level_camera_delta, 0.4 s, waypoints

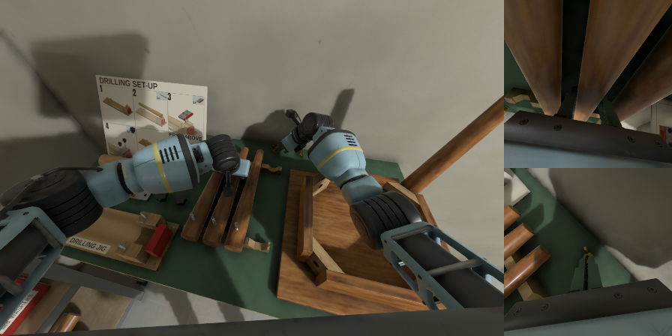R 112 492 546, -42 81 40, 68 0 73, 3. L -56 494 407, 8 91 42, -98 -1 22, 37. Base. Camera 519, 0 75 66, 100 0 0

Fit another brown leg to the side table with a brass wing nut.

R501501500500500500497 L501498499500500500495 B500500500
